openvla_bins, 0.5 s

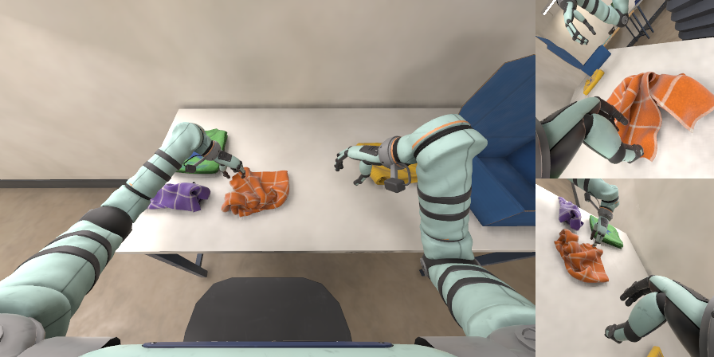R 209 -11 469, 0 58 82, -57 -67 47, 44, tips 12 11 105, 18 68 106, 3 68 106. L -116 -8 641, 5 58 82, -100 0 6, 25, tips 13 -14 104, 13 -65 105, 5 -37 62. Base. Head 0 48. Camera 564, 0 -58 -82

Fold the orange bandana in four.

128 128 128 128 128 128 141 128 128 128 128 128 128 128 128 128 130 134 135 128 128 128 79 128 128 128 128 128 128 128 128 128 128 128 128 128 128
